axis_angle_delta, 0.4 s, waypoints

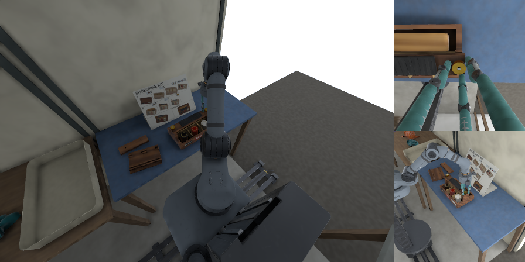R 528 -343 156, 0 0 -100, 68 -73 0, 40. Base. Camera 1 125 807, 50 -36 -79, -58 -81 0

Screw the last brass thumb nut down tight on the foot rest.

position: 0.0 0.0 0.0; rotation: 0.67 -0.48 -0.57 0.3; gripper: 2.3
base: 0.0 0.0 0.0
